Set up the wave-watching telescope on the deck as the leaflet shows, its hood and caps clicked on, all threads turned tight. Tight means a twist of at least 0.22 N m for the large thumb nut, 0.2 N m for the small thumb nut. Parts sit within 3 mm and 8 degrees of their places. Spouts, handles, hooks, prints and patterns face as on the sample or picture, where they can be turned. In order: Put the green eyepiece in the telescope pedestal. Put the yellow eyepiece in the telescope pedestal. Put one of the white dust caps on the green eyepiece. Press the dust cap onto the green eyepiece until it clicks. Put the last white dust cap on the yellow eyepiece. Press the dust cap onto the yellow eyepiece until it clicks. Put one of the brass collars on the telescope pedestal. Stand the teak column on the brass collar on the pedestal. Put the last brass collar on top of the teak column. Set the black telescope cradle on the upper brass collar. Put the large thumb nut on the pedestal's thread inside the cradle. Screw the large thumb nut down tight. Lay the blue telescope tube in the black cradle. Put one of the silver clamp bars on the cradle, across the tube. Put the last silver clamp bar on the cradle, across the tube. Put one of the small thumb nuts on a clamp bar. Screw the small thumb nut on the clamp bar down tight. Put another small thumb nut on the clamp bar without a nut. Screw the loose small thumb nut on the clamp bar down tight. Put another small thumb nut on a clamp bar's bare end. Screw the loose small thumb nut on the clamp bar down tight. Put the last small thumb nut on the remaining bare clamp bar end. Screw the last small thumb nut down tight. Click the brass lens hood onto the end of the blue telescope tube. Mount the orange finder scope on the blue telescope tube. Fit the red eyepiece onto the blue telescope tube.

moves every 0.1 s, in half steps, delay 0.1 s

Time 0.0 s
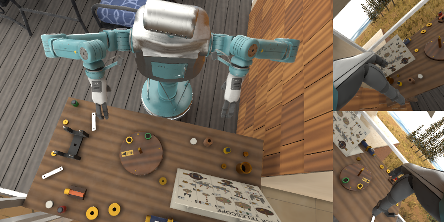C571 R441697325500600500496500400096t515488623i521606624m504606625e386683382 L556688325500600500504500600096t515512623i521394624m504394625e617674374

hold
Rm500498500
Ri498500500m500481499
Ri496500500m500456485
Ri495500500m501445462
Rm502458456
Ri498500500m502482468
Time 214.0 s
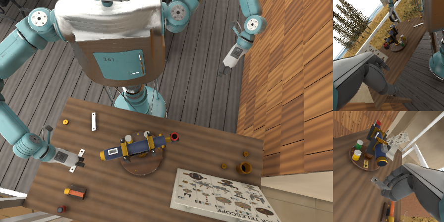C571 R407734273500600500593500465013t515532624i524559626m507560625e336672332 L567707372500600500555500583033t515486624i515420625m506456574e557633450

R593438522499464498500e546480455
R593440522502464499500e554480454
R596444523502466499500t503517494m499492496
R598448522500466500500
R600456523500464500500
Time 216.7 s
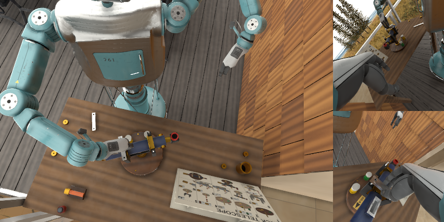C571 R455723285501600505596498527013t516532624i524559626m506559625e373672312 L567707372500600500555500583033t515486624i515420625m506456574e557633451

R498510501
R500510500
R500512500
R500512500
R500512500
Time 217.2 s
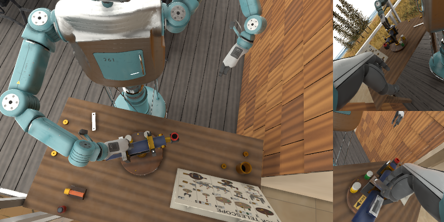C571 R455726285501600504596498527013t516532624i524559626m506559625e373673312 L567707372500600500555500583033t515486624i515420625m506456574e557633451

R500510500
R500508500
R500500500
hold
hold
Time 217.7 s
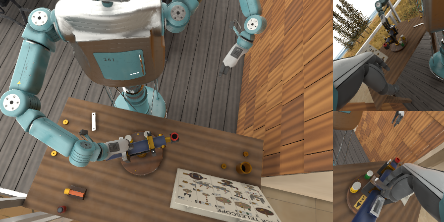C571 R455727285501600504596497527013t516532624i523559626m506559625e373674312 L567707372500600500555500583033t515486624i515420625m506456574e557633451

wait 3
Rt501510497i499495498m500496498
R500502500t500501500i500499500m500499500
Rt500499500i500501500m500501500
R500500500t500499500i500502500m500502500
Rt500499500i500503500m500502500
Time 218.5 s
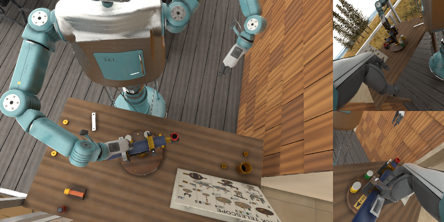C571 R455727285501600504596498527015t516530624i524560626m506560625e373674312 L567707372500600500555500583033t515486624i515420625m506456574e557633451

R500496500t500498500i500503500m500503500
R500486500t500495500i500507500m500506500
R500476500t500495500i500505500
R500474500t499498500
R499478498
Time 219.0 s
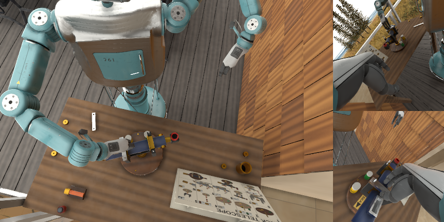C571 R455725285501600504596498527026t516526624i524567626m506566625e373673312 L567707372500600500555500583033t515486624i515420625m506456574e557633451

R499488498
Rt500501500
hold
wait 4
R476494500498502501500t500497500i500503499m500503500
R449490499
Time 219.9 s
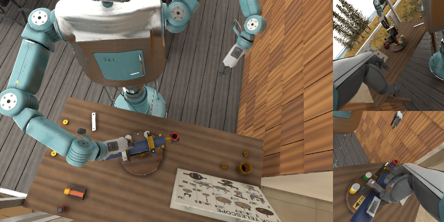C571 R455722285501600504596498527026t515526624i524568626m507567625e373672312 L567707372500600500555500583033t515486624i515420625m506456574e557633451

R418490502500504500500i500502500
R401500509500504500500e414494532
R393514520500504500500e407496542
R396526527498504501500
R402538535500504500500
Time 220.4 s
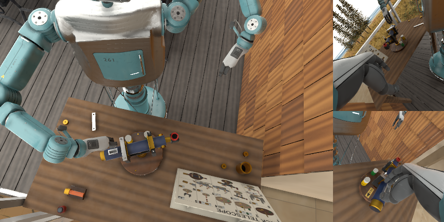C571 R437721286501600503597498525032t515523624i524570625m507570625e355671318 L567707372500600500555500583033t515486624i515420625m506456574e557633451

R410548543501504502500
R419556549501504502500
R426562555499504503500
R435566560498504501500
R443570563
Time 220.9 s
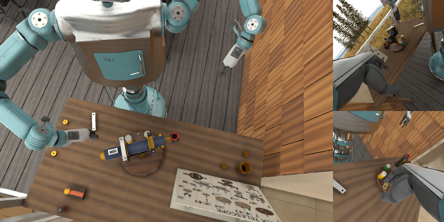C571 R412734297500600502598499520032t515523624i524570625m507570625e336674334 L567707372500600500555500583033t515486624i515420625m506456574e557633451

R453574567500504500500
R462576572e469502547
R475576577500504500500e476502539
R485576579498504501500e483512536
R498572578499504503500
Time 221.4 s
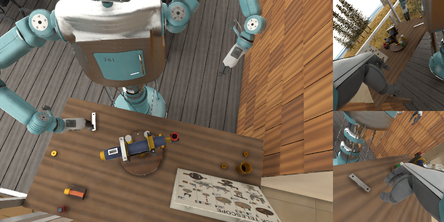C571 R400753315501600501599499517032t515523624i524570625m507570625e326676347 L567707372500600500555500583033t515486624i515420625m506456574e557633451

R509562573501504502500
R514548551500504500500
R510534528
R505518511
hold
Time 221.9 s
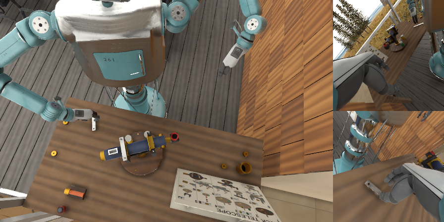C571 R401768330500600501599500514032t515523624i524570625m507570625e325681352 L567707372500600500555500583033t515486624i515420625m506456574e557633451

hold
hold
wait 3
R499514498
R501530497
R502540499
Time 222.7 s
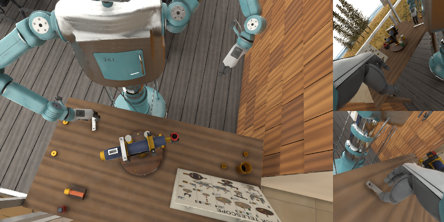C571 R402769331500600500599500514032t515523624i524570625m507570625e326682351 L567707372500600500555500583033t515486624i515420625m506456574e557633451

R502540499498500501500t500503500i500497500m500498500
R502536499t500505500i500495500m500496500
R502530499t500505500i500495500
R499518498t500504500i500495500m500496500
Rt500504500i500495500m500496500
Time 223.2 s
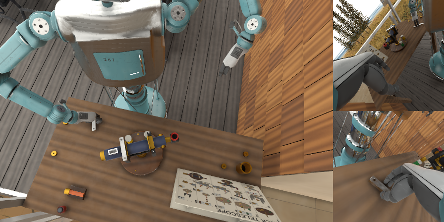C571 R402779330499600500599501514024t515527624i524566625m507567625e329687350 L567707372500600500555500583033t515486624i515420625m506456574e557633451

R500500500t500504500i500495500m500496500
Rt500504500i500494500m500496500
Rt500499500i500498500m500496501
Ri500500499m500496501
Rm500495500
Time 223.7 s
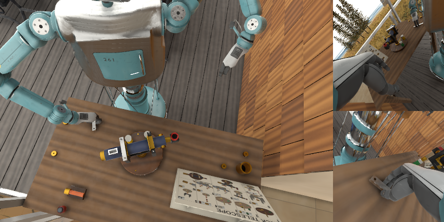C571 R402780330500600500599501514016t515530625i524561626m507562625e329687350 L567707372500600500555500583033t515486624i515420625m506456574e557633451

Rt501509498i499495499m500498498
Rt501516496i499491498m499496497
Rt502521493i498489497m499494496
Rt502519494
Rm500493497
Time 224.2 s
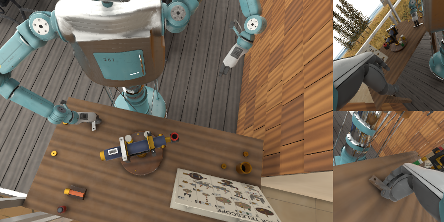C571 R402780330499600500599501514013t515531624i524559625m506560625e329687350 L567707372500600500555500583033t515486624i515420625m506456574e557633451

hold
hold
R500478500
R503458503
R518454510
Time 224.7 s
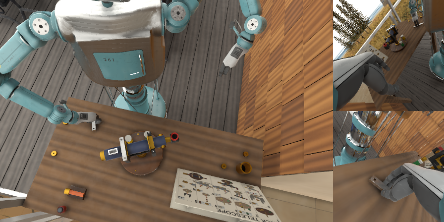C571 R402778330499600500599501514013t515532624i523559626m507560625e328687350 L567707372500600500555500583033t515486624i515420625m506456574e557633451

R536460521500498500500
R562454525e511500480
R581442523500496500500
R590434514
R590430506502498499500
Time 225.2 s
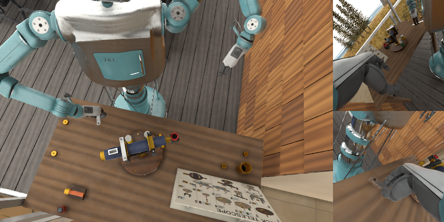C571 R413766335499600499599501516013t515532624i523559626m507560625e329685347 L567707372500600500555500583033t515486624i515420625m506456574e557633451

R590428495501498497500
R588426487501496497500
R586426481
R586428477500498500500
R584430473500498500500
